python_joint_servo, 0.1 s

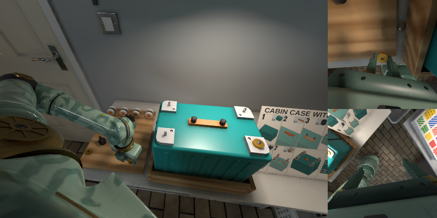R joints 117 -23 67 96 -2 159 28, 415 -391 501, 0 0 -100, 0 -100 0, 110. L joints 48 80 -85 140 72 -82 -77, 249 311 76, 0 0 -100, 22 -97 0, 27. Torso joints 307. Base. Head 38 45. Camera 142 50 625, 56 43 -71, 61 -79 0
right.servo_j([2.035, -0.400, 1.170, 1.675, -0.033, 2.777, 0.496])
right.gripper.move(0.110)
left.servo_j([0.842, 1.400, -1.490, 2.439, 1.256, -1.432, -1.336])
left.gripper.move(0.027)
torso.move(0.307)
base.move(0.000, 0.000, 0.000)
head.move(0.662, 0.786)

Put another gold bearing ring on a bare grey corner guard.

left.servo_j([0.954, 1.472, -1.397, 2.483, 1.493, -1.525, -1.390])
left.gripper.move(0.000)
